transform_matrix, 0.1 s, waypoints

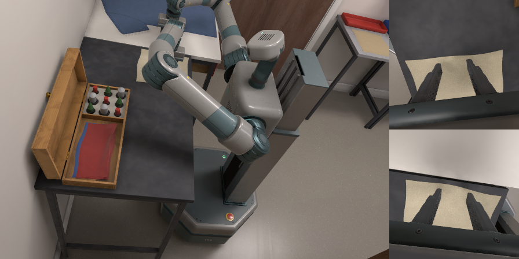R 390 -437 52, 0 0 -100, -100 0 0, 56. L 395 -209 52, 0 0 -100, 100 0 0, 56. Base. Camera 510 915 1054, -19 -62 -76, -97 2 23
right matrix: 0.005 -1.000 0.002 0.390 -1.000 -0.005 0.001 -0.437 -0.001 -0.002 -1.000 0.052; gripper: 0.056
left matrix: -0.003 1.000 0.002 0.395 1.000 0.003 0.002 -0.209 0.002 0.002 -1.000 0.052; gripper: 0.056
base: 0.000 0.000 0.000

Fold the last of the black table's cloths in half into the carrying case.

right matrix: 0.003 -1.000 0.007 0.390 -1.000 -0.003 -0.001 -0.440 0.001 -0.007 -1.000 0.052
left matrix: -0.002 1.000 0.005 0.394 1.000 0.002 0.001 -0.211 0.001 0.005 -1.000 0.051
